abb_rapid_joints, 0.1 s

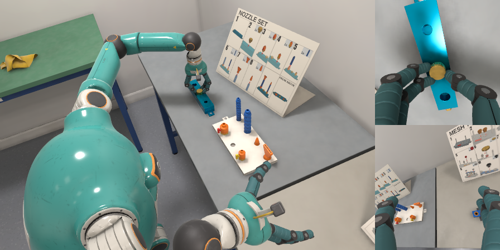R joints 25 79 51 139 -90 89 -26, 388 -319 329, 83 25 -50, 2 -91 -42, 126, tips 0 -75 146, 12 74 147, -12 74 147. L joints 71 87 -52 100 -87 88 -165, 472 401 52, 1 0 -100, -96 28 -1, 17, tips 0 19 145, 12 -18 147, -12 -10 146. Torso joints 448. Base. Camera 175 -558 885, 15 68 -72, 92 -36 -14
T_ROB_R: MoveAbsJ [24.9,79.1,50.9,138.9,-89.9,88.5,-25.9], vmax, fine, tool0;
T_ROB_R: g_MoveTo 126.1;
T_ROB_R: Set_thumb [0.0,-74.9,145.6];
T_ROB_R: Set_index [11.5,73.6,146.7];
T_ROB_R: Set_middle [-11.5,73.6,146.7];
T_ROB_L: MoveAbsJ [71.1,86.8,-51.6,99.7,-86.7,88.3,-165.3], vmax, fine, tool0;
T_ROB_L: g_MoveTo 16.7;
T_ROB_L: Set_thumb [0.0,19.4,144.9];
T_ROB_L: Set_index [11.5,-18.4,146.8];
T_ROB_L: Set_middle [-11.5,-10.4,145.9];
Set_torso [448.4];
Set_base [0.0,0.0,0.0];

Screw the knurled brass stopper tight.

T_ROB_R: MoveAbsJ [24.9,79.0,51.0,138.9,-89.9,88.6,-26.0], vmax, fine, tool0;
T_ROB_L: MoveAbsJ [71.2,86.7,-51.5,99.9,-86.6,88.5,-165.2], vmax, fine, tool0;
T_ROB_L: g_MoveTo 20.7;
T_ROB_L: Set_thumb [0.0,22.4,144.8];
T_ROB_L: Set_index [11.5,-20.8,146.8];
T_ROB_L: Set_middle [-11.5,-12.9,145.9];
Set_base [-0.2,0.1,0.0];
